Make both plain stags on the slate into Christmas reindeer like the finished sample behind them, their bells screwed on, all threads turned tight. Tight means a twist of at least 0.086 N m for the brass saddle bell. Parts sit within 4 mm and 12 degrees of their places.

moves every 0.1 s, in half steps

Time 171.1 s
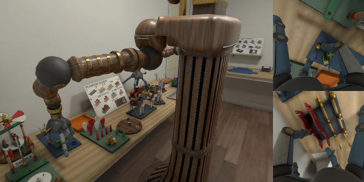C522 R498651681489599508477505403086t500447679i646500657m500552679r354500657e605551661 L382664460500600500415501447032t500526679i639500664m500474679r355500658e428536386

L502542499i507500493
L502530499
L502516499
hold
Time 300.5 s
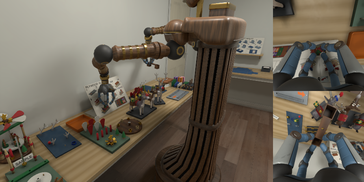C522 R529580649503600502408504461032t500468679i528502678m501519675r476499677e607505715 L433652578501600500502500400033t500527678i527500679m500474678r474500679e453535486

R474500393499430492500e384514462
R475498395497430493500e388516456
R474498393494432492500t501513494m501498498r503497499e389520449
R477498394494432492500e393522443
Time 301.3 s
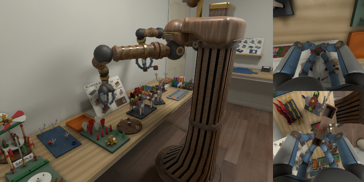C522 R517582602514599505491507401032t500468679i528502678m502519674r475499678e559513689 L433652578501600500502500400033t500527678i527500679m500474678r474500679e453535486

R488570433496456495500e440546444
R495592459497474499500
R500602485498490501500t501513494m499499500r503498498
R502608499498498501500e494564501
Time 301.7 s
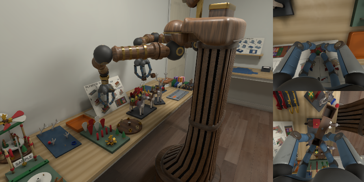C522 R515600592516598508514506401032t500468679i528502678m502519674r475499677e549525680 L433652578501600500502500400033t500527678i527500679m500474678r474500679e453535486

R503610503e496562502 Le497502508
R503606503e497562499 Le497500508
R503600501e499558498
R504588500e501554497
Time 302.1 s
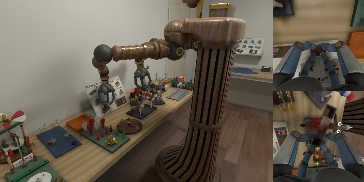C522 R514622592516598507514505401032t500468679i528503678m501519674r475499677e548538680 L433652578501600500502500400033t500527678i527500679m500474678r474500679e452534487

R504566500e500540496
R504542500
R503516501
R503502501
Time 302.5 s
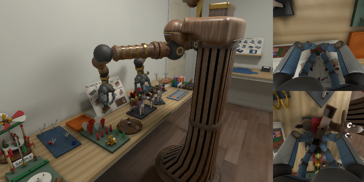C522 R515635592516599507514505401032t500468679i528503678m501519674r475499677e548544679 L433652578501600500502500400033t500527678i527500679m500474678r474500679e452534487

hold
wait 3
R503498501
R503498503
hold
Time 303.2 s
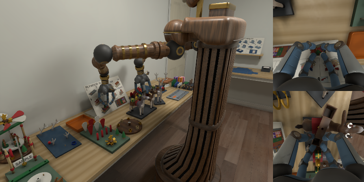C522 R515635592515599507514505401032t500468679i528503678m501519674r475499677e548544679 L433652578501600500502500400033t500527678i527500679m500474678r474500679e452534487

hold
hold
R504498498500492504500t501513494i488490494r504499499
R507498497500484509500
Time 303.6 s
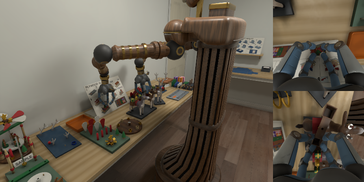C522 R515635592513599507518505402032t500468679i528503678m501519674r475500677e548544679 L433652578501600500502500400033t500527678i527500679m500474678r474500679e452534487

R510496498498478514500
R510496498497474517500
R510496498497472517500
R510496498498472514500e511490515
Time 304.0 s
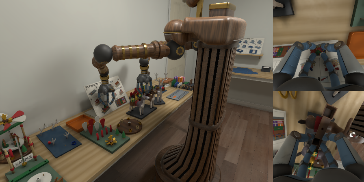C522 R516634592500600507536506407032t500468679i528503678m501519674r476500678e550543682 L433652578501600500502500400033t500527678i527500679m500474678r474500679e452534487

R510496498497478512500e510490513
R508496499498484510500e509494509
R504498500e506500508
R503498501499498503500e502496504
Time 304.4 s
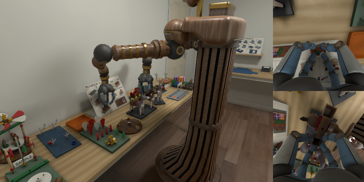C522 R516634591493600505545507411032t500468679i528503678m501519674r476500678e552541684 L433652578501600500502500400033t500527678i527500679m500474678r474500679e452534487

hold
hold
hold
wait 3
R504500498
